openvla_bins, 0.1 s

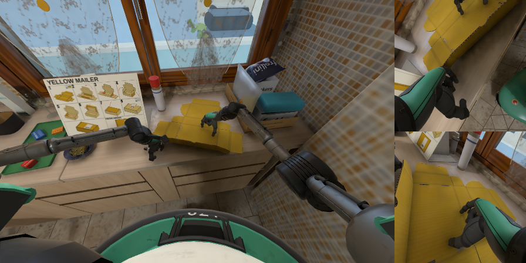R 58 -11 738, -18 74 64, -65 -58 48, 49, tips 15 2 125, 16 88 126, 6 44 73, -10 41 64, -22 39 58. L -187 113 627, -10 85 51, -27 47 -84, 28, tips 16 -17 107, 16 -77 108, 6 -44 74, -10 -40 67, -21 -39 60. Base. Head 3 50. Camera 578, 0 -64 -77

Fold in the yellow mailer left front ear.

128 128 128 128 128 128 133 128 128 128 128 128 128 128 128 128 128 128 128 128 128 128 127 120 137 128 128 128 75 128 128 128 128 128 128 128 128 128 128 128 128 128 128 128 128 128 128 128 128
